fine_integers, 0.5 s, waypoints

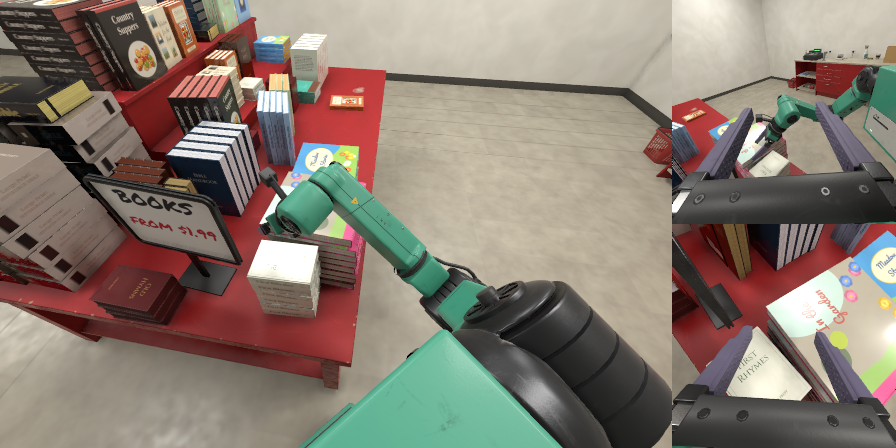R 532 -179 294, 68 -3 -74, 1 -100 5, 80. L 393 97 621, -3 -100 -7, -100 3 1, 80. Camera 117 -46 754, 54 -38 -75, -58 -82 0
53171,-17871,29446,28849,476,11231,8000,39342,9680,62113,12419,-12698,11468,8000

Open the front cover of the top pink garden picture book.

59233,-16394,28762,25907,3249,11575,8000,39373,9767,62084,12406,-12706,11469,8000
